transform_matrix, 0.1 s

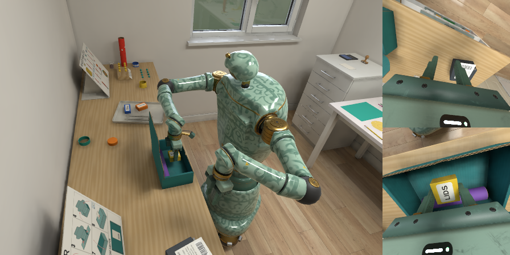R 465 -7 81, 1 0 -100, 13 99 0, 54. L 460 359 193, 17 0 -99, -1 100 -1, 40. Base. Camera 815 814 972, -37 -69 -62, -90 42 6
right matrix: -0.991 0.132 0.009 0.465 0.132 0.991 -0.001 -0.007 -0.010 0.000 -1.000 0.081; gripper: 0.054
left matrix: -0.986 -0.015 0.165 0.460 -0.016 1.000 -0.005 0.359 -0.165 -0.007 -0.986 0.193; gripper: 0.040
base: 0.000 0.000 0.000

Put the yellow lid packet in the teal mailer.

right matrix: -0.991 0.132 0.012 0.466 0.132 0.991 0.000 -0.008 -0.012 0.002 -1.000 0.048; gripper: 0.051
left matrix: -0.986 -0.015 0.165 0.460 -0.016 1.000 -0.004 0.359 -0.165 -0.007 -0.986 0.193
